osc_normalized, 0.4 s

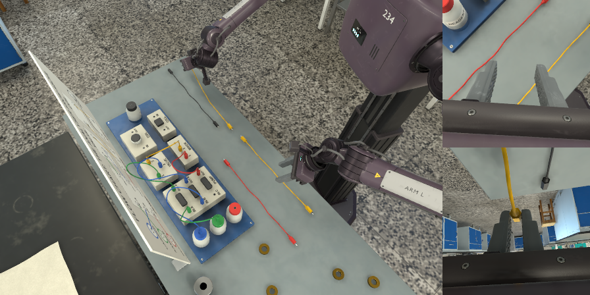R 526 -482 84, 24 -69 -68, 96 29 4, 13. L 367 142 150, 47 -29 -84, -52 -85 0, 46. Base. Camera 691 527 1046, -16 -50 -85, -96 29 1

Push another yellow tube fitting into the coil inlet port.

[-0.028, 0.150, 0.488, 0.646, -0.279, 0.109, 0.99, -0.002, -0.001, 0.001, 0.004, -0.001, 0.000, 0.17, 0.000, 0.000, 0.000]
